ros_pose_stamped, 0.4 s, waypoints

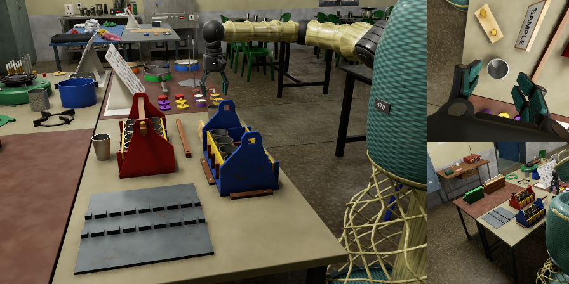R 539 -575 946, 0 0 -100, 100 0 0, 72. Base. Camera 809 785 1337, -17 -90 -41, -98 20 -1
pose: {position: {x: 0.5389, y: -0.5753, z: 0.9457}, orientation: {x: -0.708, y: -0.706, z: 0.002, w: 0.001}}
gripper: {position: 0.0722}
base: {forward: 0.0000, left: 0.0000, turn_left: 0.000}

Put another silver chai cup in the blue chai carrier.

pose: {position: {x: 0.5390, y: -0.5768, z: 0.8889}, orientation: {x: -0.712, y: -0.703, z: 0.003, w: -0.002}}
